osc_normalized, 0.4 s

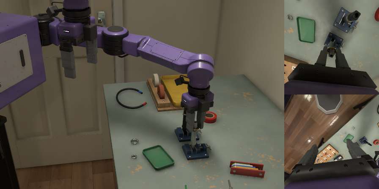R 423 -28 386, 0 0 -100, 0 100 0, 94. L 687 215 118, 0 0 -100, 65 76 0, 29. Camera 887 -689 730, -35 81 -48, 92 40 0

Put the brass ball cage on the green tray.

[0.000, 0.000, 0.000, 0.000, 0.000, 0.000, -1.00, -0.134, -0.109, 0.226, -0.002, 0.003, -0.001, 0.43]
